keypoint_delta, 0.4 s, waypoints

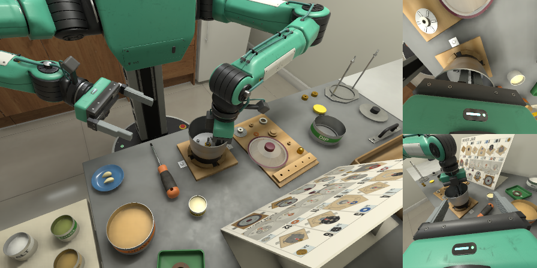R -127 367 382, 94 26 -23, -23 0 -97, 110. L 78 487 405, 0 100 0, -10 0 -100, 7. Base. Camera 550, 4 74 67, 100 -6 0

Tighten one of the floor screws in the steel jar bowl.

R500501501500499500500500500 L500501501478499492522500507
